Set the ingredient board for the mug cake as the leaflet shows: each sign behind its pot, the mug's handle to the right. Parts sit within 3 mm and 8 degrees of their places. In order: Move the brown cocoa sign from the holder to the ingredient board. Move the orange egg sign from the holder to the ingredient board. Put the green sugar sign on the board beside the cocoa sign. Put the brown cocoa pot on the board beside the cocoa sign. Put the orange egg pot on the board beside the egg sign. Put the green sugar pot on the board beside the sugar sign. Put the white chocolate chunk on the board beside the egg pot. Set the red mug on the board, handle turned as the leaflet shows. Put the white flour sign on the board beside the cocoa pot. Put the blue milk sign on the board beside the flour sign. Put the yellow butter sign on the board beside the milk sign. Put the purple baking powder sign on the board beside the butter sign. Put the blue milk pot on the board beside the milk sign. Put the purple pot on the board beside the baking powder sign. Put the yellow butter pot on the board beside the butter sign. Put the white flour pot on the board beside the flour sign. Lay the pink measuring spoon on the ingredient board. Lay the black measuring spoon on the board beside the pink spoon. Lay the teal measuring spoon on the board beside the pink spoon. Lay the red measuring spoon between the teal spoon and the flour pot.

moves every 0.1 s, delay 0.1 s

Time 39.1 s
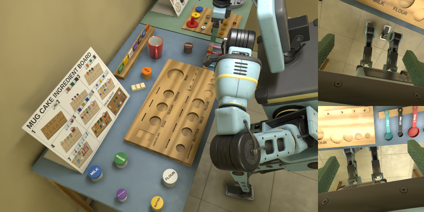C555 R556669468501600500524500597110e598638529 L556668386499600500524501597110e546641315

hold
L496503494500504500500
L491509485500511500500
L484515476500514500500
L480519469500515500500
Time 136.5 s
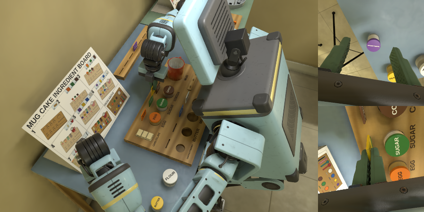C555 R492708419500600500593500464002e525662490 L456701318500600500584500554064e503677266

R526496457499500499500e489492471
R526497457
R526500456
R526504457
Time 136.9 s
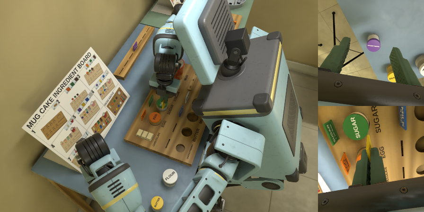C555 R504706400501600500593499464002e520658477 L456701318500600500584500554064e503676266

R523512463
R517522471
R510527482
R504524492
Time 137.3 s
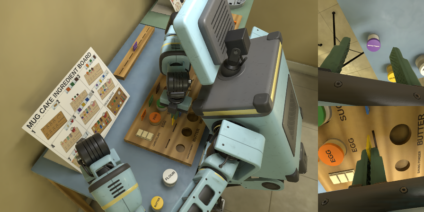C555 R514713385501600500593499464002e517659463 L456701318500600500584500554064e503677266

R501516498
hold
R500501500
hold
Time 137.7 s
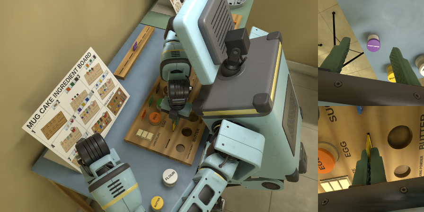C555 R515719384501600500593499464002e515662461 L456701318500600500584500554064e503677266

hold
R500501500500501500500
R500503500
R500505500
R500506500
R500506500
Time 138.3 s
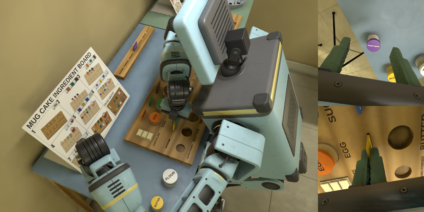C555 R515720384501600500593499463002e515663461 L456701318500600500584500554064e503677266

R500506500
R500505500
R500505500
R500506500
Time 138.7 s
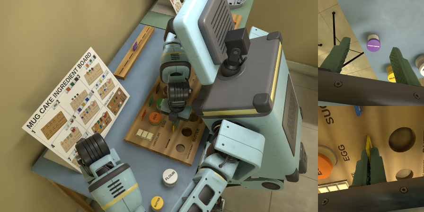C555 R515723384501600500593499463002e515665461 L456701318500600500584500554064e503677266

R500506500
R500505500
hold
hold
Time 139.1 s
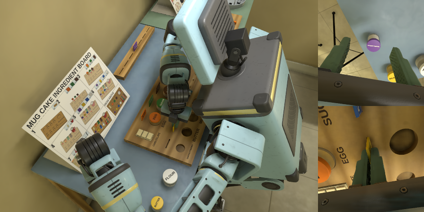C555 R515725384501600500593499463002e515665461 L456701318500600500584500554064e503677266

R500500500
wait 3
R500500500500500500516
hold
hold
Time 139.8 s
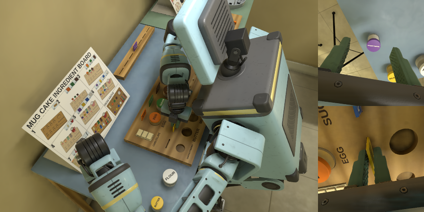C555 R515725384501600500593499463018e515665461 L456701318500600500584500554064e503677266

hold
R500499500
R500488500
R499475502
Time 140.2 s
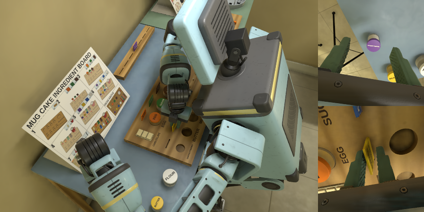C555 R515724384501600500593499463018e515665461 L456701318500600500584500554064e503677266

R495470512498500501500
R491470525497500502500
R486480538496500502500
R483492545496500501500
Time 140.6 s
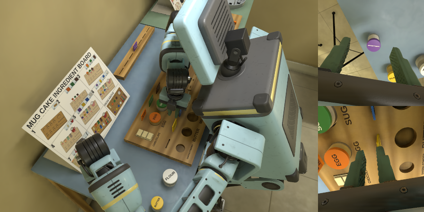C555 R511711391498600496593500463018e517660468 L456701318500600500584500554064e503677266

R481499548496500501500
R481501548497499502500
R482502548497499502500
R482502548496500502500
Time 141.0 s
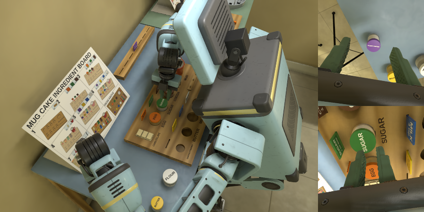C555 R503711412496599490593500464018e524664489 L456701318500600500584500554064e503677266

R482502548496500501500
R481502548497500501500e525509532
R481502547497500502500e525508528
R481502547497500502500e526509527
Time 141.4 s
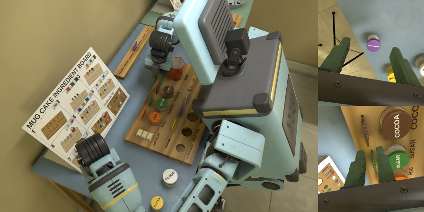C555 R494712434494599484593499464018e534670506 L456701318500600500584500554064e503677266

R482502548496500502500
R482502548496500502500
R481501548497500502500
R481502548497500502500
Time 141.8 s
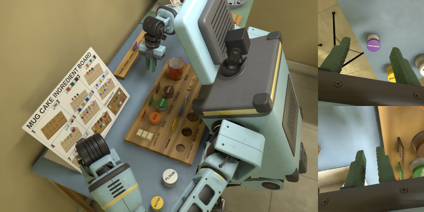C555 R485713455492597478593500464018e545674517 L456701318500600500584500554064e503676266

R482502547496500502500
R482502548496500502500
R481501548497500502500
R482502547497500501500
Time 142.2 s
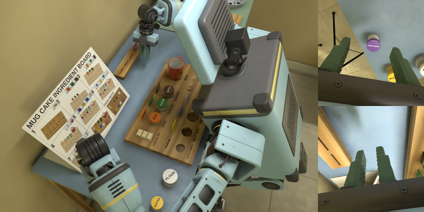C555 R475714479489595471593500464018e551678522 L456701318500600500584500554064e503676266

R482502547496499501500
R482502547496499502500
R483502544497500502500
R484502539497500502500
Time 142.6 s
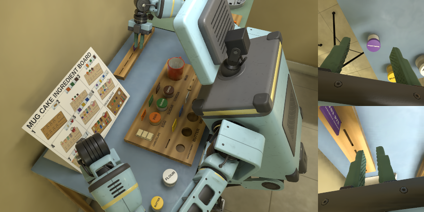C555 R468714497488593466594499465018e550680521 L456701318500600500584500554064e503676266

R487501530497500502500
R491501520497500502500
R495500511498500501500
hold
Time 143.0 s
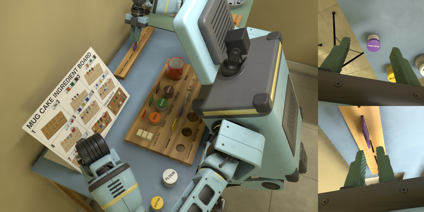C555 R463715509486591460594500466018e545680518 L456701318500600500584500554064e503676266

hold
hold
R500513500
R499526500
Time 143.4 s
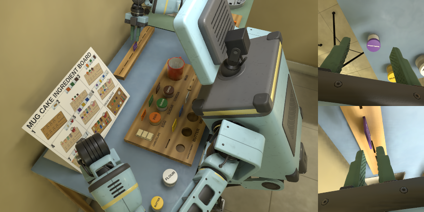C555 R463717509486591461594500465018e545680518 L456701318500600500584500554064e503676266

R499528500
R500522500
R500513500
hold
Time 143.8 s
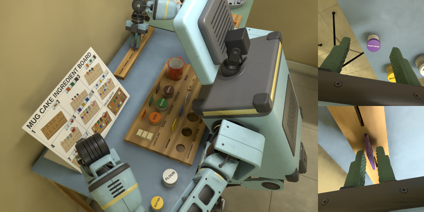C555 R463727509486591461594499465018e546685518 L456701318500600500584500554064e503676266

hold
hold
R500500500500499500482
hold
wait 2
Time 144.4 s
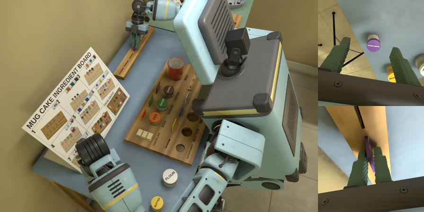C555 R463727509486591460594500466004e546685518 L456701318500600500584500554064e503676266

hold
hold
R500492500
R501480499500501500500
R503472491e505486503
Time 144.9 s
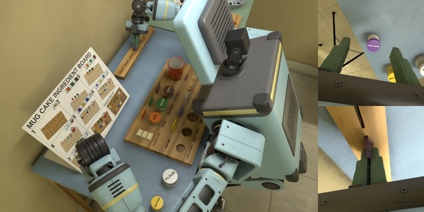C555 R463726509486591460594500466002e546685518 L456701318500600500584500554064e503676266

R507470477e510485506
R510475463
R513485455
R514492452
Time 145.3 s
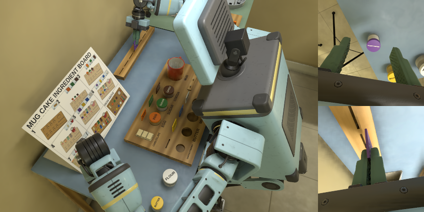C555 R465714499486591461594500465002e549679520 L456701318500600500584500554064e503677266

R514496451
R513498450
R513498450
R514497450499501500500
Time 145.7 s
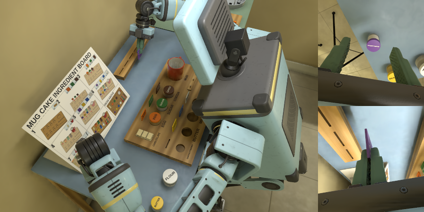C555 R473711475486591461594500465002e551679522 L456701318500600500584500554064e503677266

R514497450
R513497450
R513497451
R514497451e484492488
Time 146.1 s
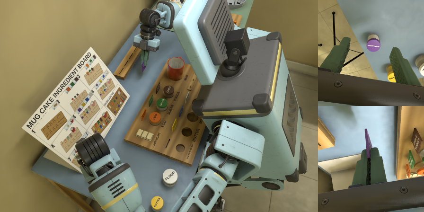C555 R480710453485591461593500464002e547679519 L456701318500600500584500554064e503677266

R514498451e484490487
R514498451e481492484
R513497450
R514497450
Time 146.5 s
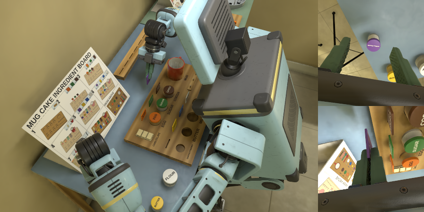C555 R485709434485591461593500464002e541675514 L456701318500600500584500554064e503676266

R514497451
R514498451
R513497450
R513497450
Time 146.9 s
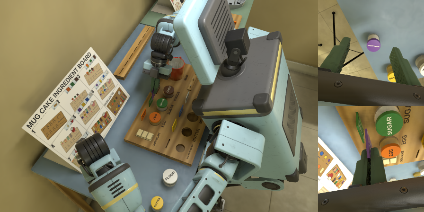C555 R492708412485591461593500464002e531672503 L456701318500600500584500554064e503677266

R514497451500501500500
R514497451
R514497451e483487460
R514499451e485488458
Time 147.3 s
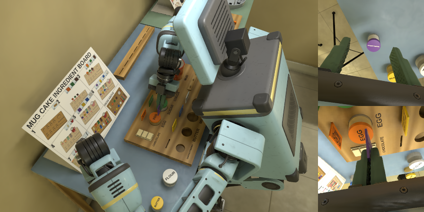C555 R500706387485591461593500463002e520666482 L456701318500600500584500554064e503677266

R513504451e487491457
R511513457e489500462
R509523468e492507472
R505527480e494512483
